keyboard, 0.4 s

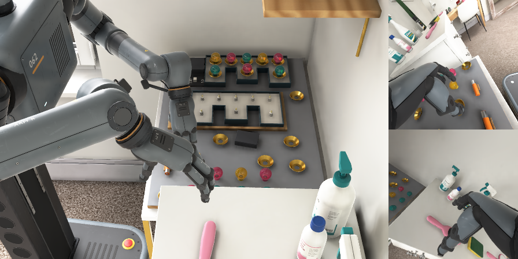R -54 687 540, -1 100 -1, 99 1 -15, 96, tips 17 -13 122, 29 106 123, 6 107 125, -18 107 121. L -65 972 887, 0 100 0, -21 0 98, 41, tips 17 -7 124, 27 -85 125, 6 -44 75, -13 -40 67. Camera 1850, -2 72 70, 100 3 0

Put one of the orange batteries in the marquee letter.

L> a26 f31 s20 e6
